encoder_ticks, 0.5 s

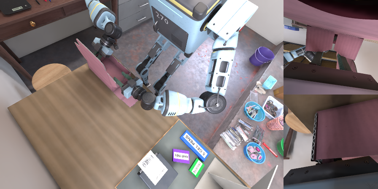R joints 88 44 -86 126 -163 86 -100, 507 -174 790, 68 -5 -73, -2 100 -9, 15. L joints 70 39 -64 96 137 -40 91, 475 20 826, 1 -99 -13, 100 1 1, 45. Torso joints 369. Base. Camera 741 332 1448, -40 -23 -89, -71 69 15
3049,2550,1067,3479,199,3025,915,15,2845,2495,1319,3142,3606,1598,3082,45,369,0,0,2048

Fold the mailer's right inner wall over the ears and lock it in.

3095,2548,977,3462,182,2995,970,14,2844,2493,1318,3136,3606,1596,3081,45,370,0,0,2048
